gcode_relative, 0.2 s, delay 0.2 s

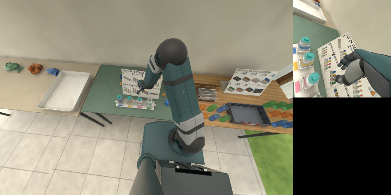R 481 267 255, 0 -2 -100, 85 53 -1, 28, tips 15 25 125, 24 68 126, 6 68 125. Base. Camera 4 179 1003, 46 4 -88, 9 -100 0

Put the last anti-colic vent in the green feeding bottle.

G91 G1 X42.9 Y-41.0 Z13.0 A0.3 B-0.3 C-5.9 S28.3
